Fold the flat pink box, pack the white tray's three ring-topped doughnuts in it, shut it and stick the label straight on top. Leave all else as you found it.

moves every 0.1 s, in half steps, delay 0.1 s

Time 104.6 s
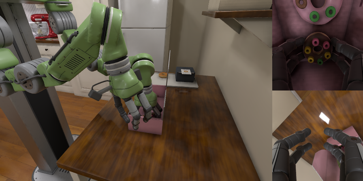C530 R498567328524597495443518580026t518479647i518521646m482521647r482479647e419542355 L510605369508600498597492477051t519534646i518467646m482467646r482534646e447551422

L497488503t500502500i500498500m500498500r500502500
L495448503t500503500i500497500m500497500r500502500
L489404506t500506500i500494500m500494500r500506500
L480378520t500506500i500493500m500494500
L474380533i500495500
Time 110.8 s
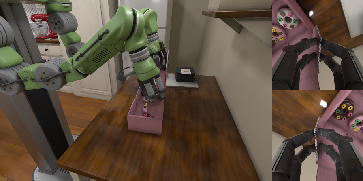C530 R515566352533594494472516595000t518494646i518507645m482508646r482495645e427544364 L532565427532594491568484572000t519507646i518494646m482493646r482506646e450549451

R492500522514554499500e505506512 L482500484485446505500e502506491
R492500522515554497500e508502507 L485500484483444504500e499506489
R495500522517554496500 L486500483483446504500
R487506521515548486500 L480506486484452494500
R475512520506536471500i500471481m500471483r500527483 L468512491481464479500
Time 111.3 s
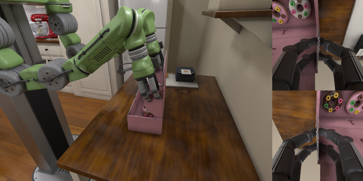C530 R513566356531594490520503598000t518495646i518507646m482508646r482495645e427546367 L529566423532594494526497596000t519507645i518494646m482493646r482506646e449551448

R462522520500522457500 L456522499482478463500
R453532518493510449500 L451532505484490452500
R456540515489502446500 L454540508486498446500
R461544511486496446500 L459546507489504446500
R465548507483494446500 L465550507492506445500
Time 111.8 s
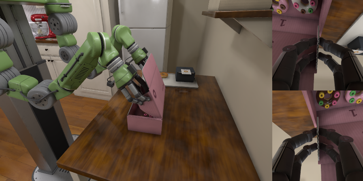C530 R504572360564574481533495594000t518495645i518507646m482508646r482495645e406570371 L519572424566574488513505599000t519506645i518494646m482493646r482505646e430575453

R468552507482490447500 L469552508493510444500
R474540506484490457500 L476542506494510455500
R485522505 L485524503
hold
hold
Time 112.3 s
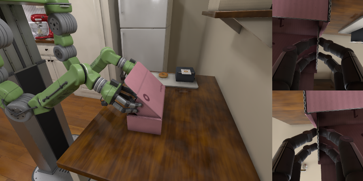C530 R499580360586547478527496596000t518495645i518507646m482507646r482495645e377586371 L514579426586547481519504598000t519506645i518494646m482493646r482505646e401591465

Rt500520489i500470481 L500504497
L498502499t500490495i500515492m500517492r500484492
L496502499t500499500i500501500m500501500r500499500
Lt500501500i500499500m500499500r500501500
R500502503 L500504497t500501500i500499500m500499500r500501500
L501502498503500503500t500502499i500499499m500498499r500501499
L497498500503500508500t500502499i500498499m500497499r500501499
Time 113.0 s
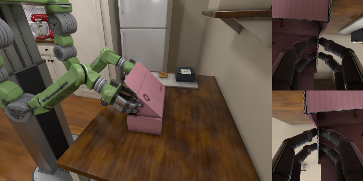C530 R499580360586547478527496596000t518495646i518507646m482507646r482495645e377586371 L514579426586547481520504598001t519509646i518492646m482491647r482508647e401591465

L469480505507502514500t500509500i500491500m500491500r500510500
L427454511511502518500t500514501i500487501m500488501r500515500
L411444529523506522500t500514501r500514500
L427458551538510530500t500505501m500494500r500507500
L449472562549518535500t500499500r500501500
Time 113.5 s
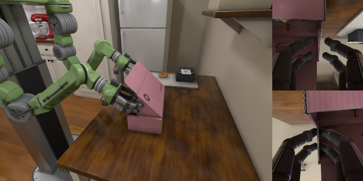C530 R499580361586547479526496596000t518495646i518507646m482508646r482495645e377586371 L502573428579559484521497598027t519523646i518481646m482480647r482521646e402588464

R500502500500500500500e500502500 L461474561552524534500t500497500e525432492
L469460542547536528500
L480438517540552521500t500499500
L489424488532564509500
L497414463525572495500
